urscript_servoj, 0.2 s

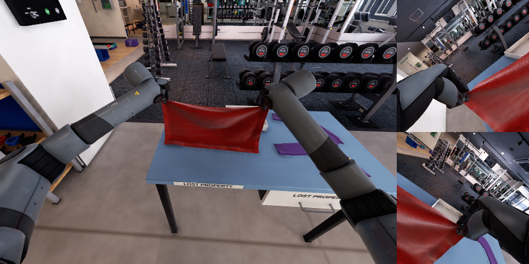R joints 47 36 -24 89 26 -71 34, 750 -217 1046, 26 2 -97, 97 0 26, 0, tips 16 35 124, 24 51 125, 6 51 125, -13 47 121. L joints 55 51 -42 88 40 -61 43, 758 227 1045, 25 -2 -97, -97 3 -25, 0, tips 16 -36 124, 24 -51 125, 6 -52 125, -13 -47 121. Torso joints 640. Base. Camera 134 9 1403, 75 8 -66, 10 -99 0
servoj([0.8186, 0.6354, -0.4251, 1.5497, 0.4520, -1.2341, 0.6018]) # right
rq_move(255) # right
set_thumb([0.016, 0.035, 0.124]) # right
set_index([0.024, 0.051, 0.125]) # right
set_middle([0.006, 0.051, 0.125]) # right
set_ring([-0.013, 0.047, 0.121]) # right
servoj([0.9535, 0.8966, -0.7272, 1.5415, 0.6922, -1.0606, 0.7495]) # left
rq_move(255) # left
set_thumb([0.016, -0.036, 0.124]) # left
set_index([0.024, -0.051, 0.125]) # left
set_middle([0.006, -0.052, 0.125]) # left
set_ring([-0.013, -0.047, 0.121]) # left
set_torso([0.640])
set_base([0.000, 0.000, 0.0000])

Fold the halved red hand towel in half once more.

servoj([0.9111, 0.6265, -0.4184, 1.4608, 0.4839, -1.1580, 0.5309]) # right
set_thumb([0.022, 0.073, 0.105]) # right
set_index([0.022, 0.028, 0.114]) # right
set_middle([0.006, 0.040, 0.119]) # right
set_ring([-0.012, 0.048, 0.121]) # right
servoj([0.9900, 0.8985, -0.7019, 1.5259, 0.6565, -1.0461, 0.7577]) # left
set_thumb([0.022, -0.074, 0.105]) # left
set_index([0.022, -0.028, 0.114]) # left
set_middle([0.006, -0.041, 0.119]) # left
set_ring([-0.013, -0.048, 0.121]) # left
